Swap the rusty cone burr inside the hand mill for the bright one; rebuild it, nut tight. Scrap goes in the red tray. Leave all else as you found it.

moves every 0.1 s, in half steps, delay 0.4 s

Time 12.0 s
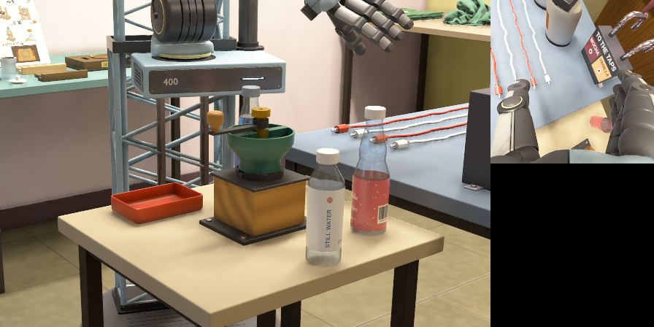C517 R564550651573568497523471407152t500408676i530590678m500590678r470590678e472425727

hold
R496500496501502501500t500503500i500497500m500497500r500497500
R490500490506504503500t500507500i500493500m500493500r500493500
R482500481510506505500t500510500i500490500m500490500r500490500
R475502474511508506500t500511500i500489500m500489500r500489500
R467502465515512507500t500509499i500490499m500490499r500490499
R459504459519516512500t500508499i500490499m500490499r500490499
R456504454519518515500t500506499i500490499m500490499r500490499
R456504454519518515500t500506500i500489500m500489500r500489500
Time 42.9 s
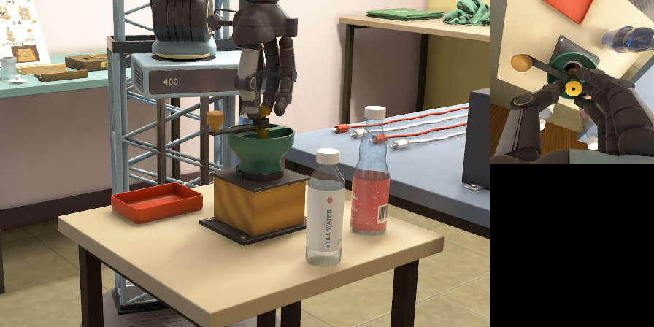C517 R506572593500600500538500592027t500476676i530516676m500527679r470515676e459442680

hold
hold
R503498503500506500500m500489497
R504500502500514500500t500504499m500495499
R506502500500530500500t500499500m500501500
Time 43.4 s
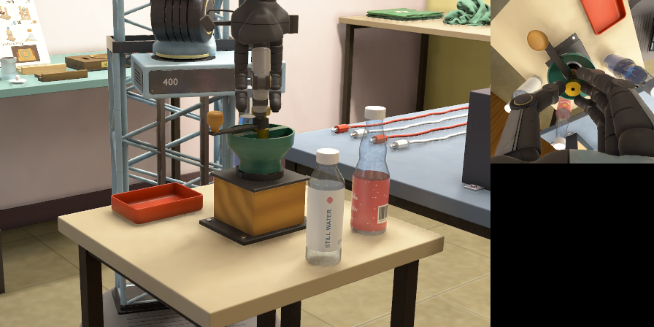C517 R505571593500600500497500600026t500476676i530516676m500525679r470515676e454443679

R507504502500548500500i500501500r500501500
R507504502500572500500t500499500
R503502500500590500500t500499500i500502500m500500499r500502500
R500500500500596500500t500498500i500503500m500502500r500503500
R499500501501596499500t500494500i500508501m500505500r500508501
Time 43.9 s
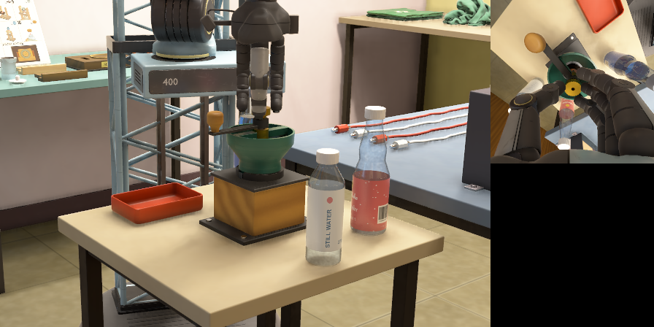C517 R505571593500600500508500600028t500475676i530516676m500526679r470515676e456443679

R500500503501596499500t500492499i500511501m500506499r500512501
R500500500500594500500i500510501m500503499r500511501
R500500500500592500500t500497500i500507501r500508501
R500500500500592500500i500504501m500499500
R499500501501592501500t500501500
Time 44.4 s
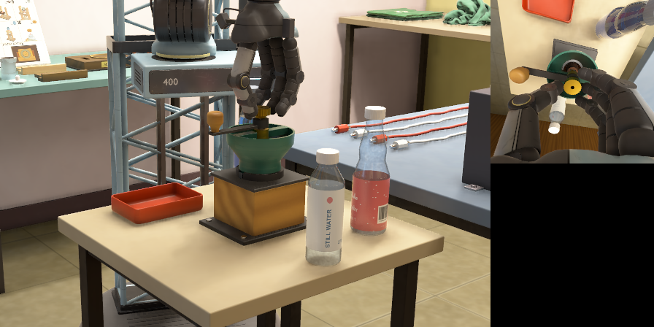C517 R506572593500600500575500567034t500472676i530519676m500529679r470519676e463441681

R500500500501592501500t500501500
R500500500500592500500r500501500
R500500500500592500500i500501500
R499500501500592500500
R500500500500592500500
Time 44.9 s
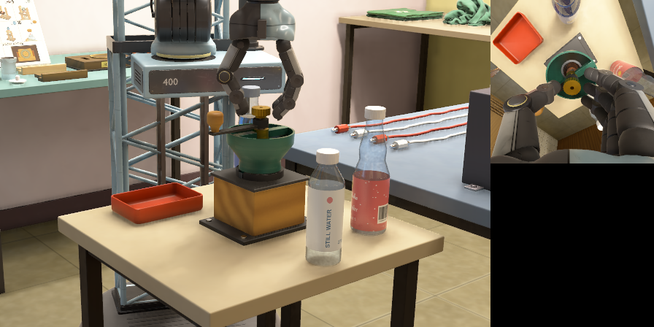C517 R506571593500600500599500488042t500466676i530530678m500531678r470530678e471440683

R500500500500592500500
R501500501500592500500
R500500500501592501500
R500500500501592501500
R500500500500592500500
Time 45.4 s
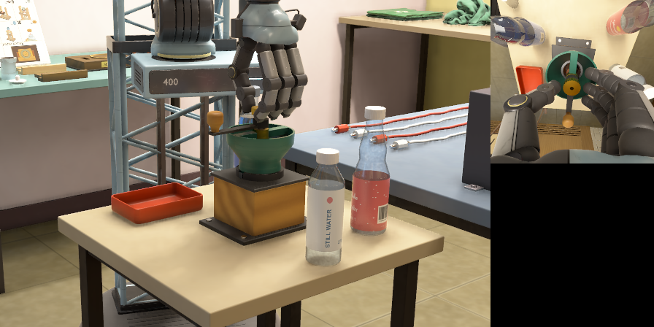C517 R506572593500600500557500418041t500467676i530531678m500531678r470531678e477440685

R500500500500592500500
R500500500500592500500
R500502500500592500500
R499502501499592501500
R499500501499592501500
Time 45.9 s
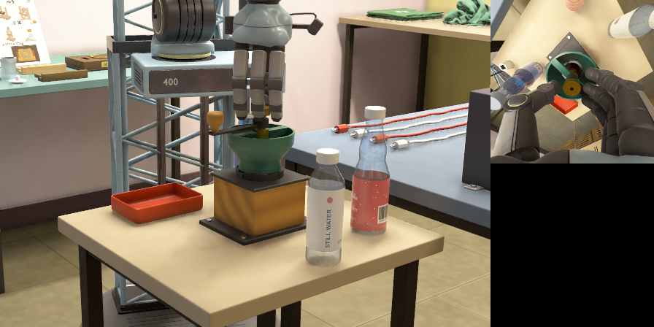C517 R506571593500600500477500403041t500467676i530531678m500531678r470531678e484440687

R501500501500592500500
R500500500501592501500
R500500500501592501500
R500500500500594500500
R500500500500596500500
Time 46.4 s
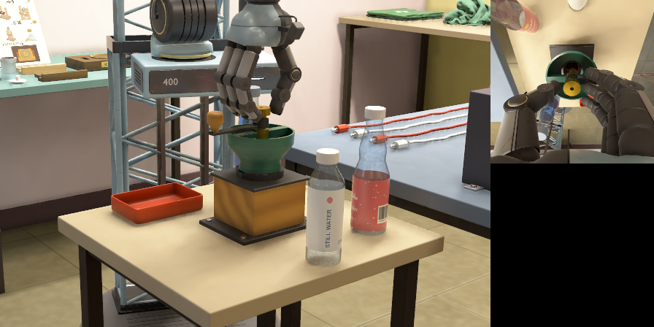C517 R506571593500600500412500453041t500467676i530531678m500531678r470531678e491440689

R500500500500596500500
R500502500499596501500
R500500500500592503500
R500500500501576501500
R500500500500554500500
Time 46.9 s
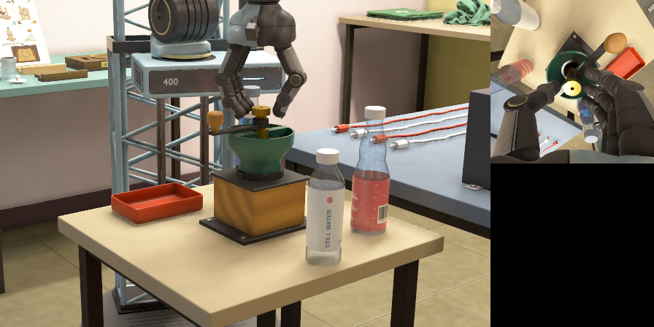C517 R506571593500600500406500535041t500467676i530531678m500531678r470531678e499442691

R497500500500528500500
hold
R500500500
R500502500500500500500
hold
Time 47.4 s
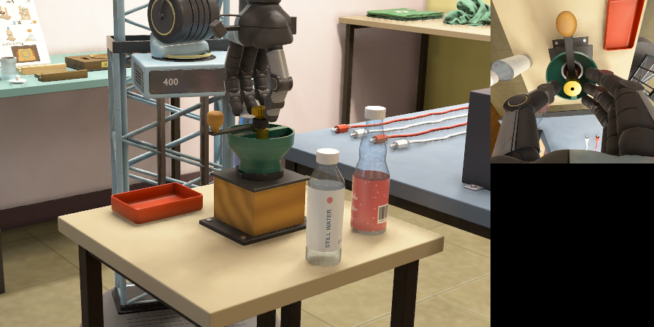C517 R506572593500600500454500589041t500467676i530531678m500531678r470531678e507444692

Rt500502500i500498500m500498500r500498500
R500498500500496500500t500506500i500494500m500494500r500494500
R500498500500494500500t500509500i500491500m500491500r500491500
R500500500500492500500t500511500i500489500m500489500r500489500
R499500501500490500500t500502500i500499500m500499500r500499500
R499500501500486500500t500504498i500500499m500498498r500500499
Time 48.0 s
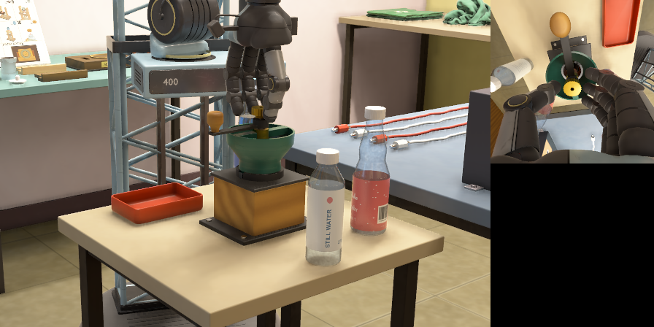C517 R506572593500600500458500591041t500467676i530531678m500531678r470531678e507444692

R499500501500476500500t500508496i500500498m500495497r500500498
R500500500500456500500t500510496
R500500500500436500500t500511496i500496499m500493498r500496499
R499498501500418500500t500510497m500493499
R499498501500408500500
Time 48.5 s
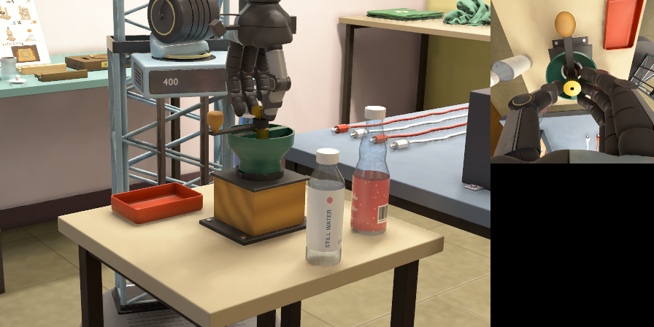C517 R506571593500600500450500587030t500472676i530523678m500526678r470523678e506444692

R497498503500402497500
R496498501500402497500m500492498
R496498501500404500500
R497498500500406500500t500510497
R497498500500406500500i500499500
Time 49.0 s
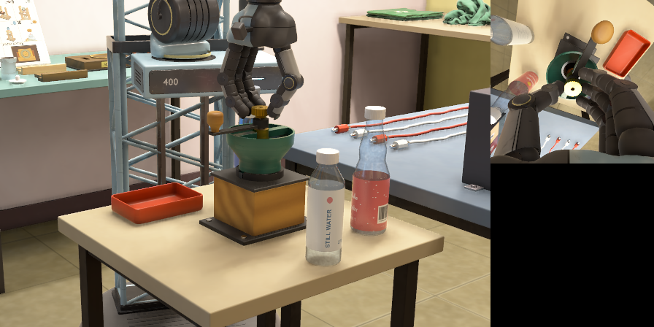C517 R506572593499600500410500544027t500475675i530519676m500525678r470519676e501442691

R497498500500406497500m500492498r500499500
R497498500500406497500
R496498498500406500500m500491498
R496498498500408500500t500510497
R496498498500408500500
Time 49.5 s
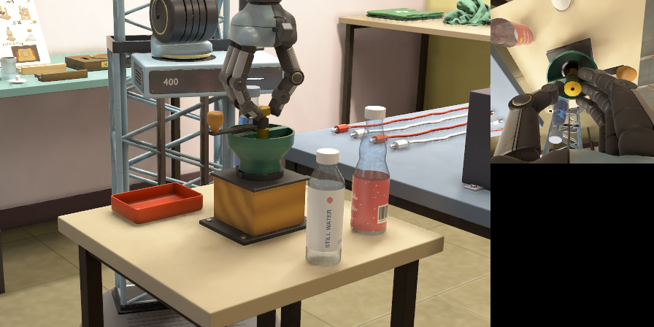C517 R506572593500600500408500460027t500475675i530519676m500525678r470519676e492441689

R496498498500406500500
R497498500500406500500
R497498497501406499500
R497498497501406499500m500490497
R499498499500408500500i500499500r500499500
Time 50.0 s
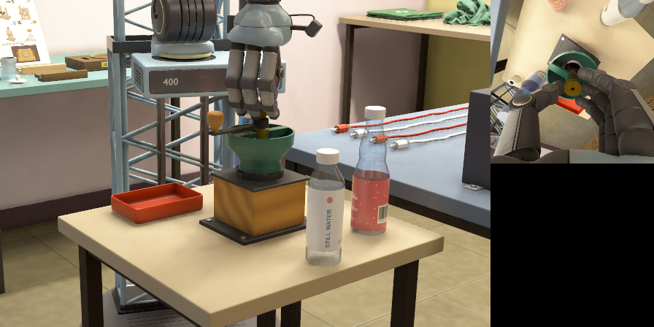C517 R506572593500600500469500405027t500475675i530518676m500525678r470518676e485440688

R499498499499408499500
R499498499499406499500
R499498499500406500500
R499498499500408500500
R499498499500408500500
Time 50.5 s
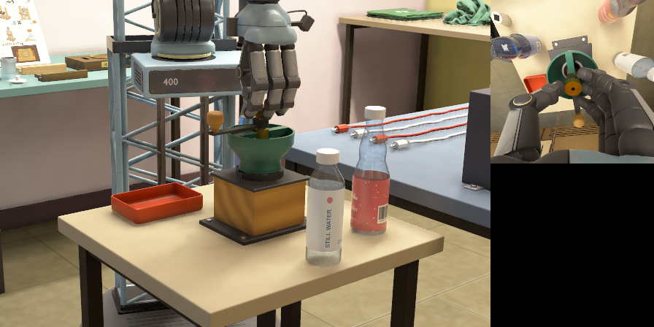C517 R506571593500600500550500413027t500476675i530518676m500526679r470518676e478440686

R499500499500408500500
R500500500500408500500
R500500500500408500500m500488496
R500498500500408500500
R500498500500408500500
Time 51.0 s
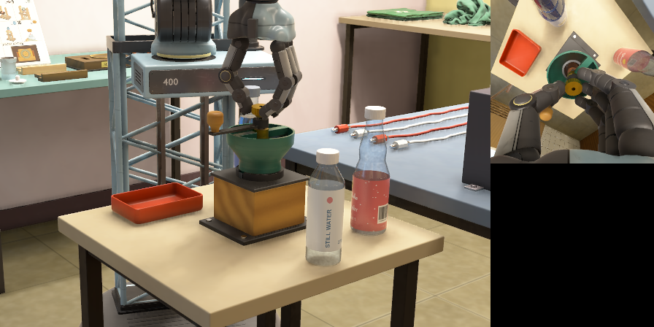C517 R505571593500600500598500480027t500476675i530517676m500526679r470517676e471440684

R500500500500406500500
R500500500500404500500
R500498500500404500500
R499498501500404500500
R499498501500412500500
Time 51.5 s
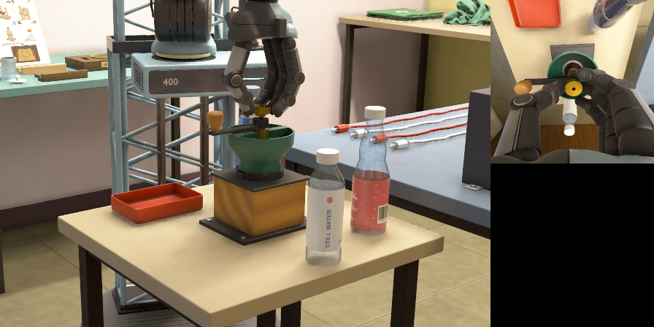C517 R506571593500600500580500560027t500476675i530517676m500526679r470517676e464441681

R497498500500428500500
R500496500500450500500
R500496500500476500500
R500496500
hold
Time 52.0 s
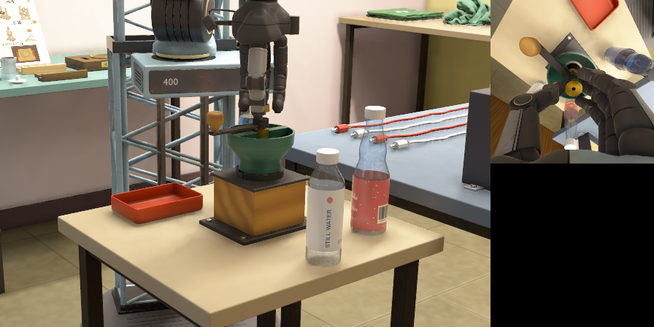C517 R505571593499600500507500600027t500476675i530517676m500526679r470517676e456443679

hold
hold
R500488500
R500476500500502500500
R494466497500512500500
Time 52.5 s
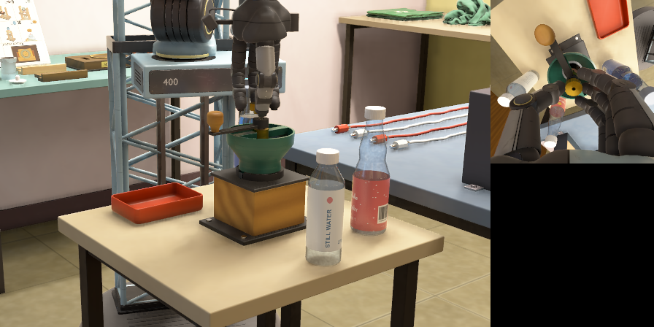C517 R505570593499600500484500599027t500476675i530517676m500526679r470517676e453443678

R486462491500526500500
R479466484500546500500
R475474482500564500500
R475480480500574500500
R472482477500578500500
R470486477500580500500
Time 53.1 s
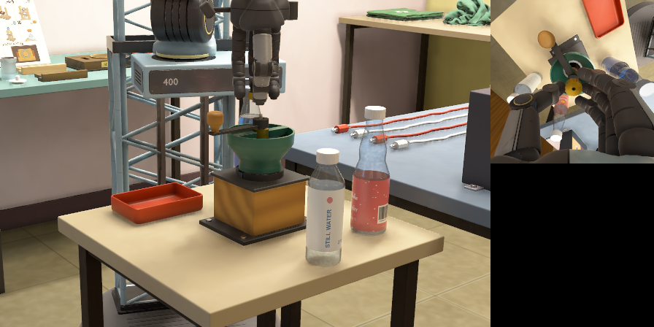C517 R504564592499600500493500600027t500476675i530517676m500526679r470517676e454441681

R470490477500580500500
R470492477500580500500
R467494476500580500500
R468496475500580500500
R468498475500580500500
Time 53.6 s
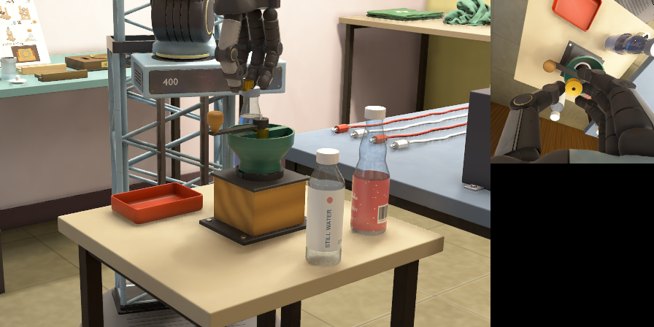C517 R497559586500600500556500583027t500476675i530517676m500526679r470517676e457440683

R468500475500580500500t500508498m500487496
R468502475500580500500
R468504478500580500500
R470506477500580503500
R470510477501580501500
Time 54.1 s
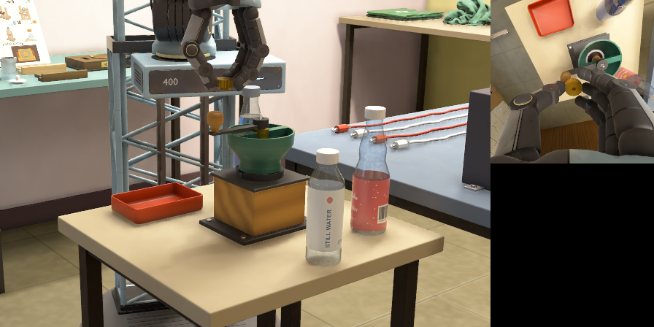C517 R489557580500600500597500524027t500476675i530517676m500526679r470517676e460441681

R470512477500578500500
R468514475499580501500
R471516478499580501500
R472520479500580500500
R472522479500580500500
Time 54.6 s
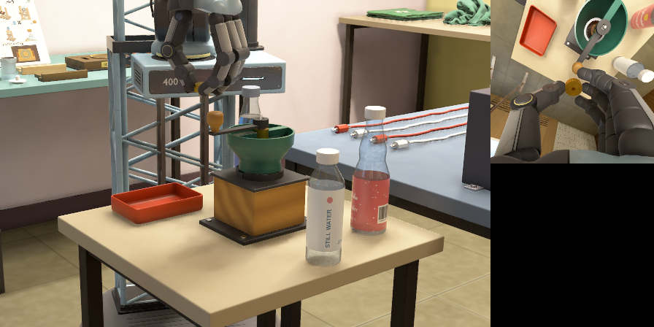C517 R481559574500600501588501453027t500476675i530517676m500526679r470517676e463443678

R474522481500580500500
R478526482499580501500
R478528482499580501500
R479528484500580500500
R481532485500580500500
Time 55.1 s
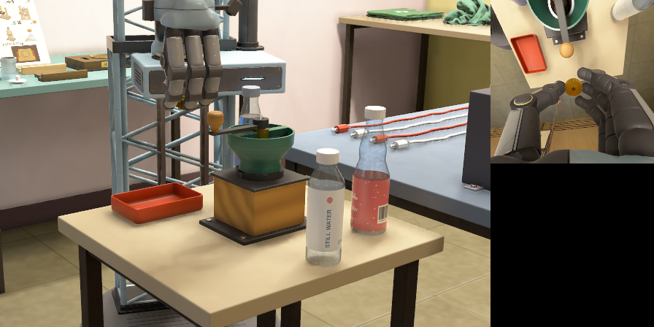C517 R473563568500600501535501406027t500476675i530517676m500526679r470517676e467447672

R482534487499580501500
R483534488499580501500
R486536491500580500500
R486538491500580500500
R490538493499580501500
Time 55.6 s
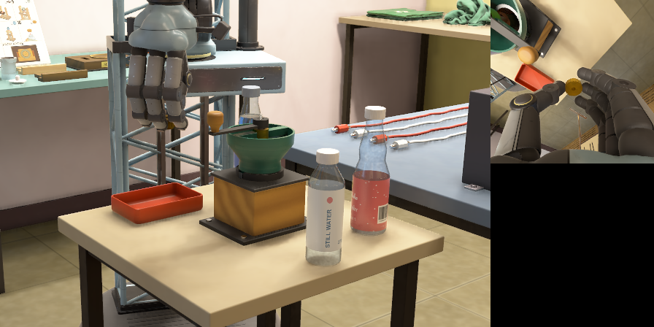C517 R467571563500600501463501407027t500476675i530517676m500526679r470517676e472452667

R492538494499580501500
R493540496500578500500
R492540494500580500500
R494542497499580501500
R496550498499576501500
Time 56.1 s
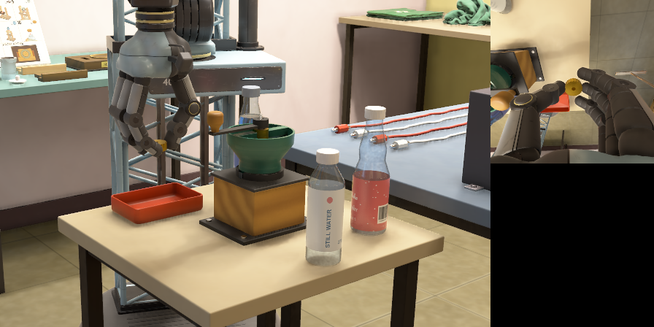C517 R464580560500600500410500456027t500476675i530517676m500526679r470517676e478457661

R499564499500568500500
R499576499500544500500
R500584500
R500582503m500486496
R499574501
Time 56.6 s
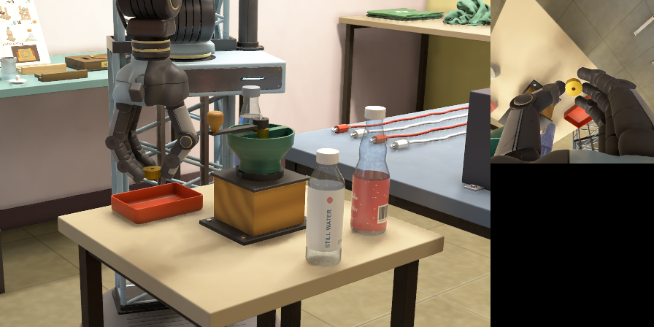C517 R462592559500600500403500526027t500476675i530517676m500526679r470517676e486464656

R500558500
R500544500
R501528501
R501518501
R500508500
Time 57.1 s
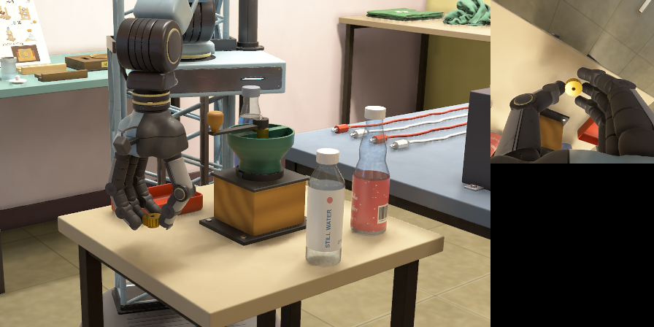C517 R462612559500600500410500544027t500476675i530517676m500526679r470517676e488475648

hold
hold
hold
hold
hold
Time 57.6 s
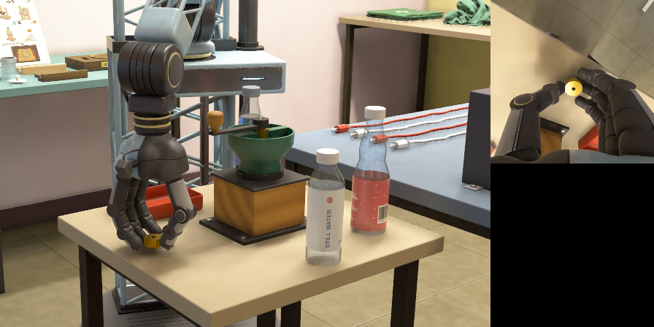C517 R462620559500600500410500544027t500476675i530517676m500526679r470517676e488479645

R500504500
R500508500
R500512500
R500512500500502500500
R499512501
R500500500500500500500
hold
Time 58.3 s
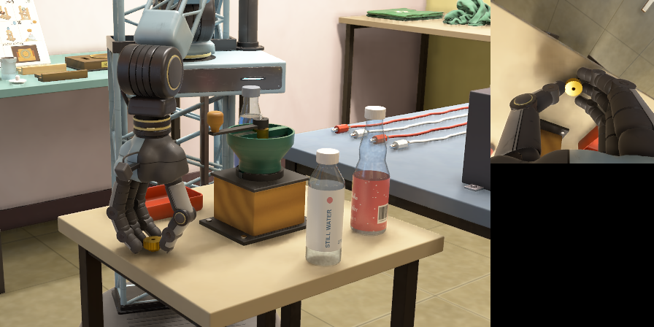C517 R462621559500600500410500544027t500476675i530517676m500526679r470517676e488479645

hold
hold
hold
hold
R500498500t500506498m500490497
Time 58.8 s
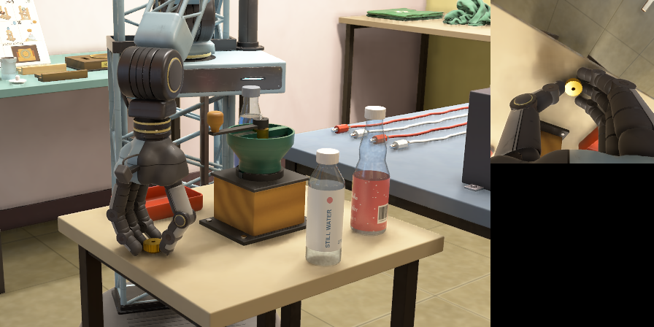C517 R462622559500600500410500544027t500476676i530517676m500526678r470517676e488480645

Rt500502499m500497499
Rt500499500m500501500
Ri500501500r500501500
Rt500499500i500502500r500502500
Rt500499500m500501500
Rt500496500i500504500m500503500r500504500
Rt500492500i500510501m500507500r500510501
Rt500491500i500512502r500512502
Ri500510502m500504500r500510502
Rt500497500i500506501m500500499r500506501
Ri500503500m500498499r500503500
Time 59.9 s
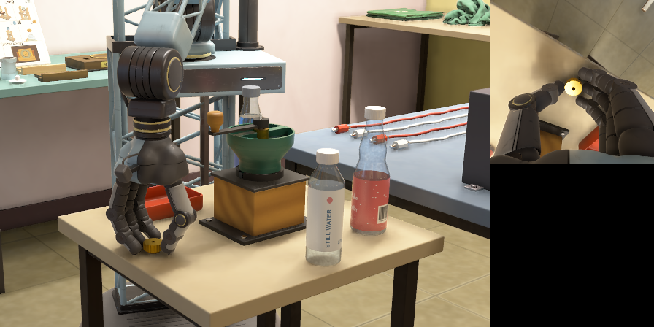C517 R462621559500600500410500544032t500474676i530519676m500529679r470519676e488480645

R500498500i500502500r500502500
R499486501
R500472500
R501464501
R501466501
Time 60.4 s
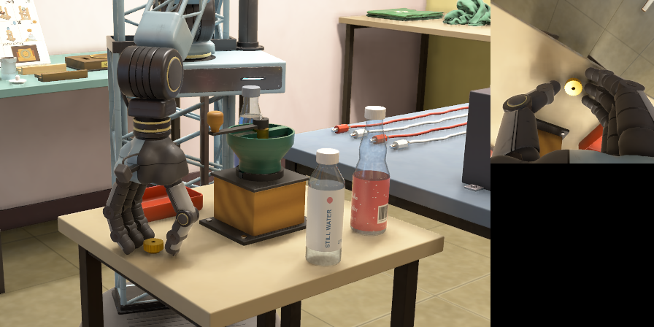C517 R462621559500600500410500544044t500465676i530531678m500533678r470531678e488480645

R500478500
hold
hold
hold
Rt500497501i500505502m500503501r500505502
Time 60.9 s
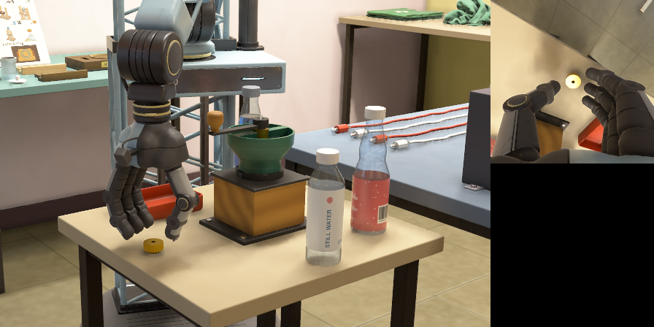C517 R462614559500600500410500544044t500465676i530532678m500533678r470532678e488476647

Rt500483505i500523504m500516504r500523504
Rt500462505i500557499m500537504r500557499
Rt500448500i500572487m500549500r500572487
Rt500459497i500563480m500543496r500563480
Ri500540480r500540480
Rt500486495i500522486r500522486
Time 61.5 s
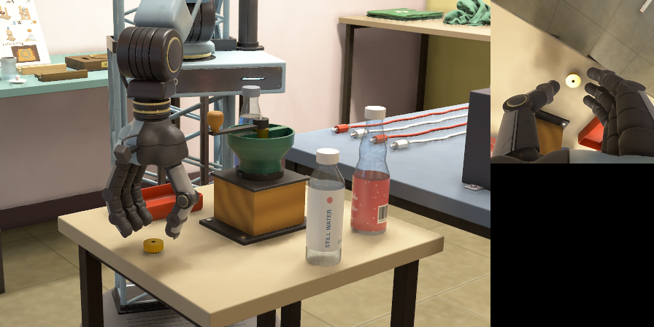C517 R462614559500600500410500544051t500462677i530538680m500537679r470538680e488476648

Ri500511491r500511491
hold
R500494500t500501499i500502498m500497500r500502498
R501486501t500506500m500493500
R501480501499500501500t500509500m500490500
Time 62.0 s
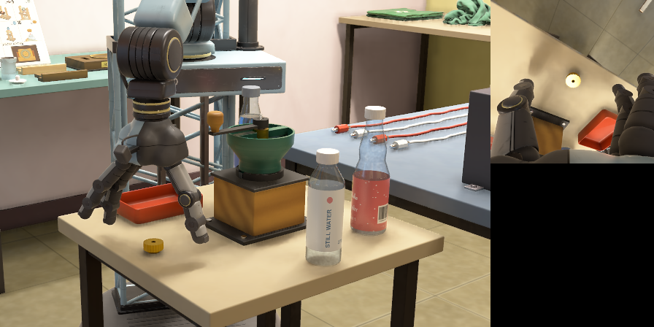C517 R462614559500600500410500544152t500413678i530619661m500590678r470619661e488476648

R501478501t500510500m500489500
R503474503496500501500t500510500m500490500
R505464506493500504500t500508500m500490500
R507456507491500505500t500507500m500489500
R510454507490500507500t500506500m500489500
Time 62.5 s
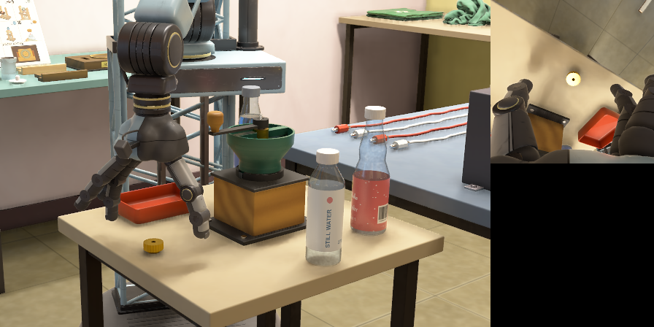C517 R462611559500600499410500544146t500414676i530625657m500583678r470625657e489474649

R514454509490500507500t500506499m500489499
R517452515490500507500t500507499m500489499
R522450518490500507500t500508499m500489500
R522450518488500508500t500508500m500489501
R524452519488500508500t500509500m500488500
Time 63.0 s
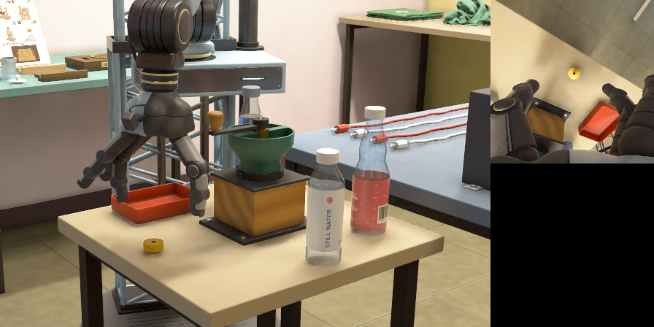C517 R464602560496600493410500544118t500426677i530625657m500567678r470625657e492467656

R528454521488500508500t500509500m500488500
R531456521488502508500t500510500m500495500
R530458523490502507500t500509500m500496500
R530458523490500507500t500509500m500498500
R529460522488500508500t500509500
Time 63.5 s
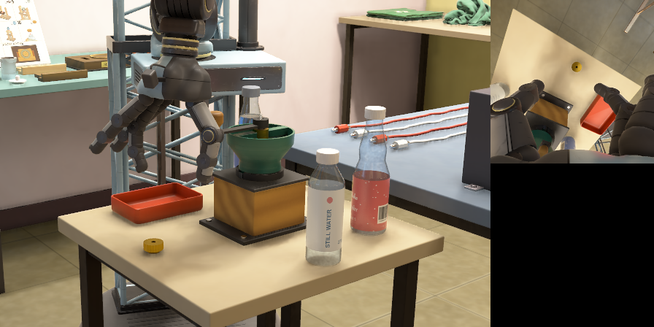C517 R469589565490598483411499545092t500436676i530625657m500551678r470625657e498457669

R530462523488500508500t500505500m500499500
R532462525490500507500t500508499i500497502m500485497r500497503
R529464522490500507500t500501500i500501500m500499500r500500501
R525468518491500505500t500503500
R524472516491500505500t500503500i500502499r500501499
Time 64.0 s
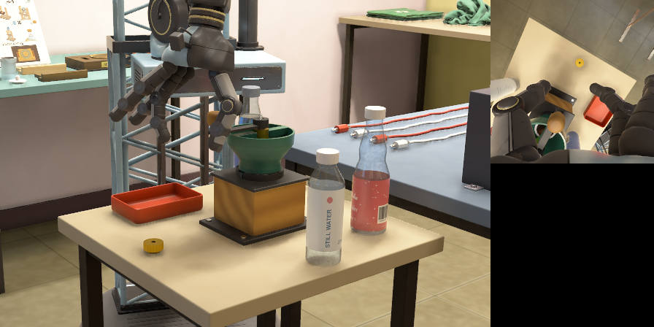C517 R476578570484595473411498545072t500448676i530625657m500543678r470625657e506449683

R519474515493500504500t500503500
R517474515496500504500
R512480510497502503500r500503497
R510486507r500503497
R508488506499500501500
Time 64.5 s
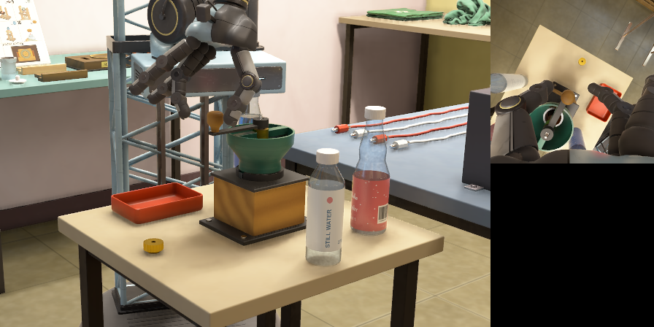C517 R483569575479591464411498546064t500453676i530625656m500541678r470624658e511444696

R505488506
hold
hold
hold
hold
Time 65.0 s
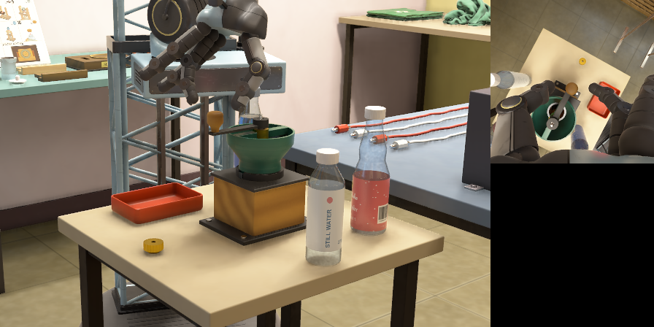C517 R487564578477589462411497546063t500455676i530625657m500542678r470622659e514443703

Rr500504496
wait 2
R500514500t500503500m500497500r500502498
R499528501t500507500m500493500
R500538503t500510500m500490500
R501538504t500512500m500488500r500503497
